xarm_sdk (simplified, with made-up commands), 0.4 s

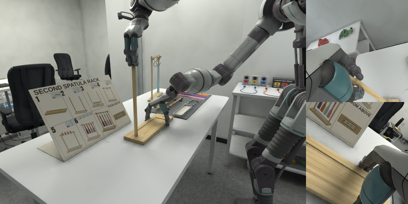R 653 208 21, 1 0 -100, 98 -22 0, 106, tips 22 -4 153, 29 124 156, 5 121 155. L 700 406 362, 0 0 -100, 19 -98 0, 13, tips 22 -39 153, 34 -74 155, 9 -71 155. Base. Camera 420 1089 420, 27 -91 -30, -96 -28 -1
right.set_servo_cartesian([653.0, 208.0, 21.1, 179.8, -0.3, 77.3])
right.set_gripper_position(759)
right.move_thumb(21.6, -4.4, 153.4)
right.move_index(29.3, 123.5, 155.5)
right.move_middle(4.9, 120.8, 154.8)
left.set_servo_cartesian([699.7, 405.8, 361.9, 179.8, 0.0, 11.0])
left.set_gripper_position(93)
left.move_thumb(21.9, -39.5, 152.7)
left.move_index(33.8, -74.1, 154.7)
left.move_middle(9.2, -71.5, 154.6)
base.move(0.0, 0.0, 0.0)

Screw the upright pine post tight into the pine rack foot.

right.set_servo_cartesian([652.6, 207.2, 15.1, 180.2, -0.2, 77.1])
right.set_gripper_position(650)
right.move_thumb(22.8, 12.8, 155.4)
right.move_index(30.2, 115.1, 157.4)
right.move_middle(4.9, 112.3, 155.5)
left.set_servo_cartesian([699.5, 405.6, 360.8, 179.8, 0.1, -13.2])
left.set_gripper_position(70)
left.move_thumb(21.7, -42.0, 153.6)
left.move_index(33.8, -74.6, 154.8)
left.move_middle(9.1, -70.0, 154.6)
base.move(0.0, -0.2, 0.0)
